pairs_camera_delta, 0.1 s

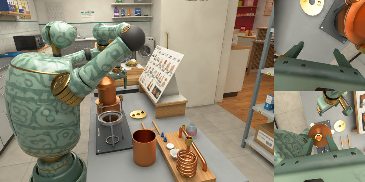R -178 -125 994, -4 78 62, 97 -11 20, 45. L -130 -16 1208, 3 93 36, -86 21 -46, 102. Base. Camera 582, -3 -93 -36

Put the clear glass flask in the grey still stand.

R: position x=+29 y=-14 z=-17 rotation rx=-1.3 ry=+0.1 rz=-0.2 | L: position x=+0 y=+0 z=+0 | base forward=+0 left=+0 turn_left=+0.0
